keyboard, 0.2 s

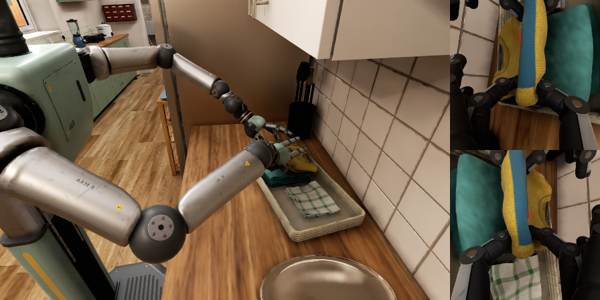R 191 513 701, 47 59 66, 70 -71 13, 5, tips 0 -14 144, 23 86 142, 0 8 145, -23 78 145. L 173 516 796, 67 61 -44, -71 69 -13, 5, tips 0 13 144, 23 -78 145, 0 -9 145, -23 -78 145. Base. Camera 1524, -2 55 84, 100 4 0

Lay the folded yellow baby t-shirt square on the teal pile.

R> a5 f4 s1 e1 l1 x5 L> a5 f4 s1 x5
